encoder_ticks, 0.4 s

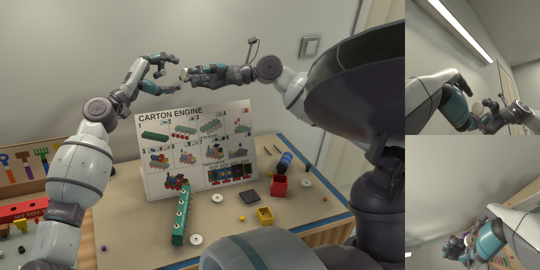R joints 92 34 -49 92 106 -46 98, 825 53 415, -16 96 24, 68 28 -67, 18, tips 21 31 153, 23 84 155, 9 55 79. L joints 75 39 -29 94 141 -31 -41, 817 102 428, 16 -96 -21, -50 10 -86, 36, tips 21 -19 153, 22 -96 155, 8 -55 93. Torso joints 419. Base. Camera -66 326 822, 78 -28 -56, -33 -94 2
3096,2435,1491,3098,3259,1528,3164,18,21,31,153,23,84,155,9,55,79,2906,2493,1713,3121,3648,1691,1584,36,21,-19,153,22,-96,155,8,-55,93,419,0,0,2048

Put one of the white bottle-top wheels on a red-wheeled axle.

3097,2436,1491,3099,3259,1528,3164,3,22,38,152,23,78,153,9,55,79,2910,2461,1707,3107,3638,1690,1578,35,21,-19,153,21,-95,155,8,-55,93,419,0,0,2048
